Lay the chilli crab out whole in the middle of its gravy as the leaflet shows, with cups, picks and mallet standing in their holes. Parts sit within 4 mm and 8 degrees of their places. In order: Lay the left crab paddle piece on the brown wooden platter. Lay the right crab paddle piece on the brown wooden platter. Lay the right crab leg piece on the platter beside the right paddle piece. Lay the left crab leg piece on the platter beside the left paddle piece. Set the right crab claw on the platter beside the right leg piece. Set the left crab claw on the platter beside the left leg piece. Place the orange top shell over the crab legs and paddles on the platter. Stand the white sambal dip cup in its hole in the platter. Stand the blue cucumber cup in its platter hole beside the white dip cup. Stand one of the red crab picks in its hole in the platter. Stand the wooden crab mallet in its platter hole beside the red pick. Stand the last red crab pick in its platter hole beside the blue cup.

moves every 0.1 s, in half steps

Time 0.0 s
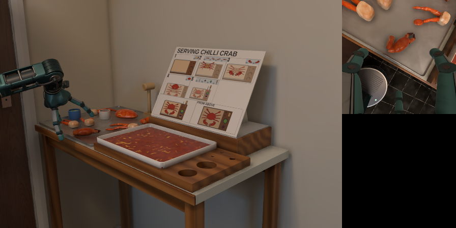C514 R403588579528592529572500431148t500416653i573542653m427542653e339541525

hold
R500496500498494496500t500506500i495497500m505497500
R499490502497482490500t500512500i490494500m510494500
R496484505497472485500t500511500i490494500m510494500
R492482507496464479500t500509500i491495500m509495500
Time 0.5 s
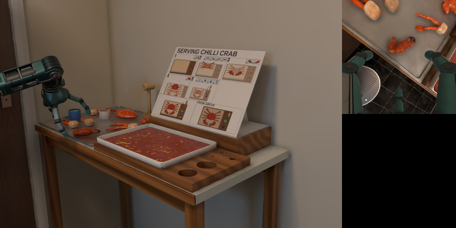C514 R403586580530590531580494440130t500427653i563537653m437537653e339541525

R490480510494460475500t500506500i491495500m509495500
R488480511492458471500t500505500i491495500m509495500
R490480513492458468500t500505500i491495500m509495500
R489480514492458468500t500507500i491495500m509495500
R486480514491458470500t500508500i490494500m510494500
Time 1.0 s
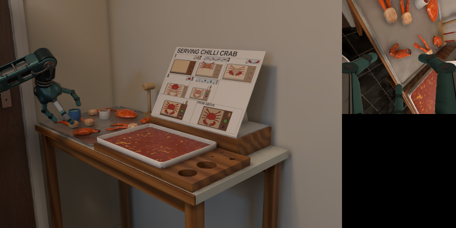C514 R400580583542582540591463480100t500438653i549528653m451528653e336542526

R487480513489458468500t500508500i490494500m510494500
R489480514489460466500t500508500i490494500m510494500
R488482516489460466500t500508500i490494500m510494500
R486482514488462467500t500508500i495497500m505497500
R486482514485462468500t500509500i495497500m505497500
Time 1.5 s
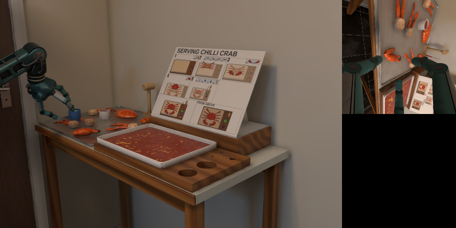C514 R397574588549572548575437519072t500450653i536521653m464521653e332542525

R488482516483462466500t500512500
R489482517482462468500t500502499i496498499m504498499
R488482516482462468500t500506498i490494497m510494497
R488484516481462467500t500504500i499500500m501500500
R488484516479464468500t500506499i496497499m504497499
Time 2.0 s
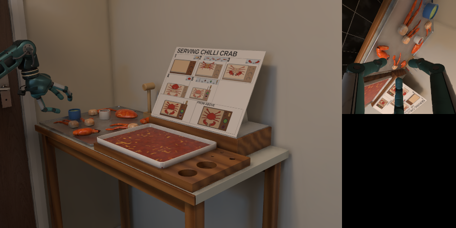C514 R393569592552566555539425554055t500461652i530517652m470517652e329543525

R488482516478464470500t500500501i504502501m496502501
R488482516478464470500t500500501
R488484516477462468500t500500501
R488484516475462470500t500501500
R488482516477464471500
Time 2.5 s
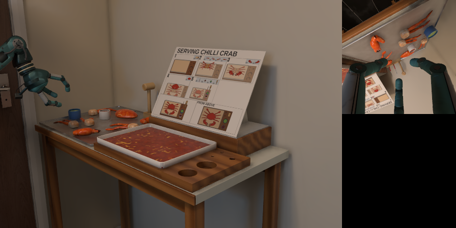C514 R390565596550564558499434575059t500462653i532519652m468519652e327543526

R488482518477464471500
R488484518475462470500
R489484517475462470500
R488484516477462471500
R486484517478462470500
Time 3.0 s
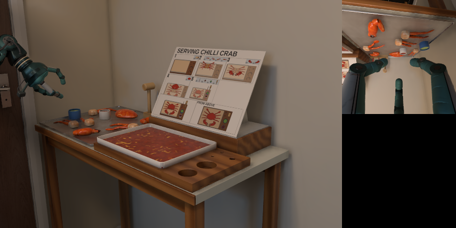C514 R387560602546565560451462578059t500462653i532519652m468519652e326543526

R486484517478464470500
R486484517478464470500
R486484517481462469500
R486486517482462468500
R488484516483462466500
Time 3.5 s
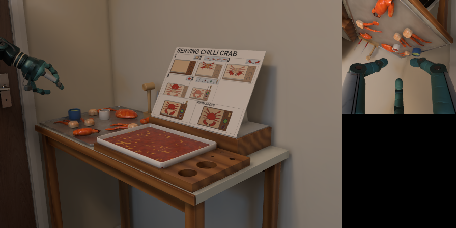C514 R383555607543564563419496559059t500462653i532519652m468519652e324543523

R486484517483462466500
R486486517485464465500
R485488519485464465500
R485488519486464463500
R486486517487466462500
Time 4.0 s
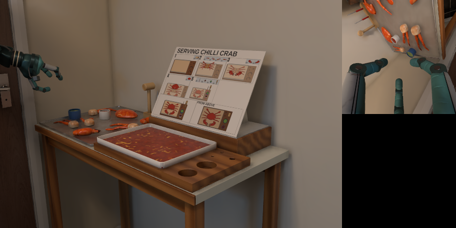C514 R379551612542560568409533526059t500462653i532519652m468519652e322543517

R485488516488466460500
R485490519490466461500
R486494517490468461500
R489496514492472463500
R490500513492474465500
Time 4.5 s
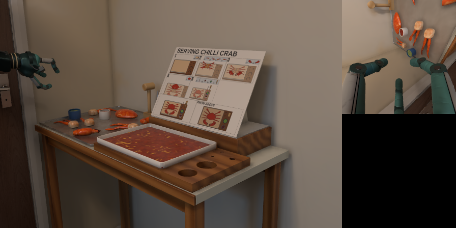C514 R376549616541554574422563497059t500462653i532519652m468519652e320543511

R493504509494478472500
R496508505496484479500
R499506502498490486500
hold
hold
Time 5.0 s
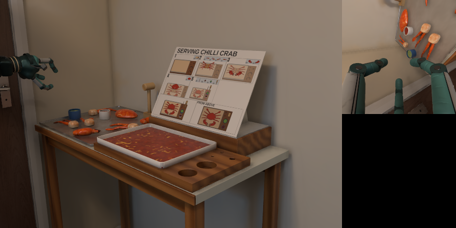C514 R374550617540550577436575485059t500462653i532519652m468519652e319543508

hold
B503500495
B510500483
B518499466
R508502503 B527499451
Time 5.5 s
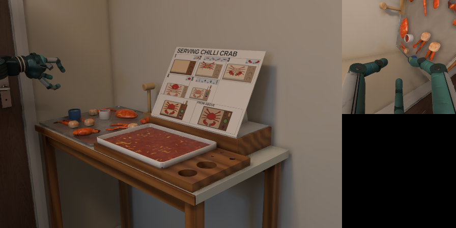C514 R386550615546549574435575490059t500462653i532519652m468519652e322543510

R510504503 B533498441
B537498435
B538498433
B536498436
B532498442
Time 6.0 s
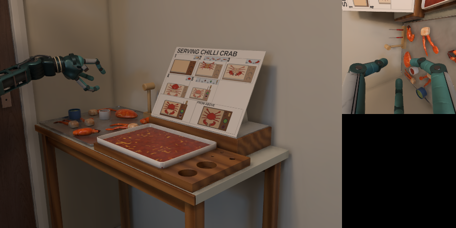C514 R429551603562550560434575506059t500462653i532519652m468519652e339543516

B526499454
R496498499 B518499469
B508499485
R493496502 B507500501
B516500514
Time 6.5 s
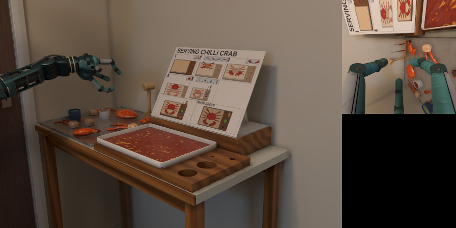C514 R441550598567549556435575511059t500462653i532519652m468519652e348543518

B531500525
B544501535
B554502543
R513508507 B558502545
B557502543
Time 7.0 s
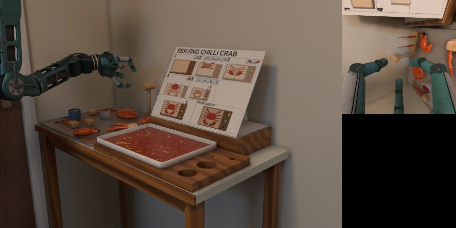C514 R456551621558550565434575502059t500462653i532519652m468519652e371543528

R491498500 B551502540
B542501534
B530501523
B516500512
R498496495
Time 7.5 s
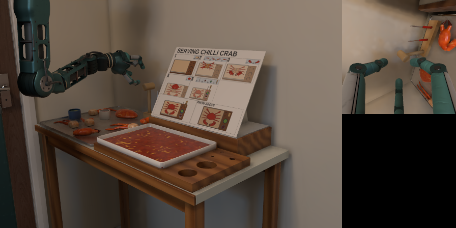C514 R462551638551550570434575495059t500462653i532519652m468519652e389543538

hold
hold
hold
hold
hold
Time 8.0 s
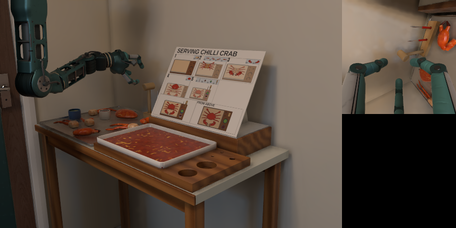C514 R461550637552550570434575496059t500462653i532519652m468519652e389543538

hold
hold
R496498500499500502500
R492494509492498507500
R487496523486496513500
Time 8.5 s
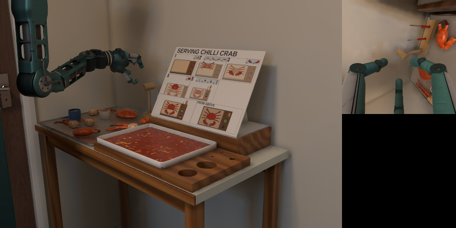C514 R460549638549554568432573492059t500462653i532519652m468519652e390543539

R468518532481492517500
R445544536480490519500
R426556525491488516500
R418558506503488511500
R414556490506488510500
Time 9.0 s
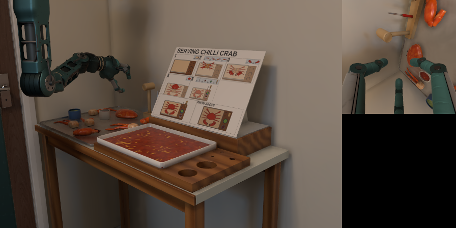C514 R442563644535565568424562480059t500462653i532519652m468519652e392543539

R413552483503488511500
R416548478491490511500
R423544477478492510500
R433536480469496510500
R444530484466498508500
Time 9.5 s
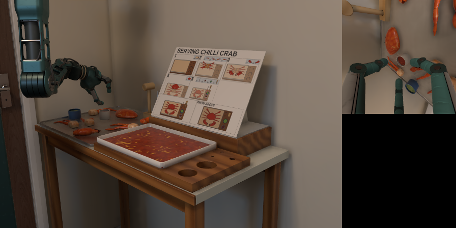C514 R421575638524578558420550466059t500462653i532519652m468519652e394542532

R451524486462498506500
R456524484461500503500
R460522486464502503500
R461524487465502501500
R461526487466500499500
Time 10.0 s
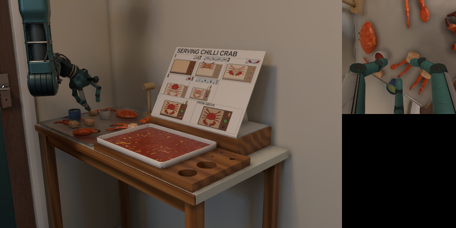C514 R409582633522593528419534452059t500462653i532519652m468519652e394543544

R465526489469500498500
R476528493476500498500
R489530496484500500500
R497520498
hold
